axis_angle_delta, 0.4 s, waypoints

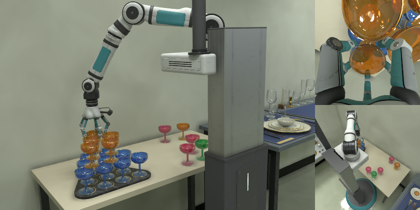R 466 427 942, 0 0 -100, 31 95 0, 87, tips 0 -53 146, 49 -16 146, 30 41 146, -30 41 146, -48 -16 146. Base. Camera -978 1059 1398, 80 -57 -20, -59 -81 -3

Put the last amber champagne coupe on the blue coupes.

position: 0.0 0.0 1.2; rotation: -0.58 0.43 0.69 0.7; gripper: 8.9; thumb: 0.0 -0.1 0.0; index: 0.1 0.0 0.0; middle: 0.1 0.1 0.0; ring: -0.1 0.1 0.0; little: -0.1 0.0 0.0
base: 0.1 0.0 0.0
